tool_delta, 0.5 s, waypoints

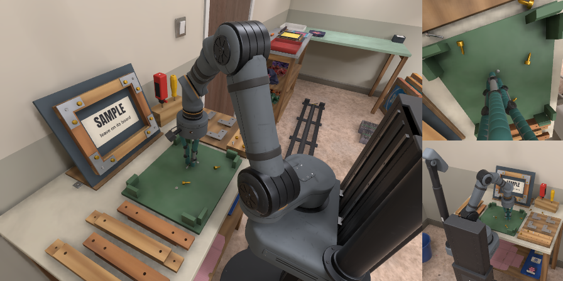R -36 570 596, -1 100 0, 100 1 -3, 11. Base. Camera 582, 4 62 79, 100 -7 0

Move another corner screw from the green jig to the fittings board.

R515524442489508507498
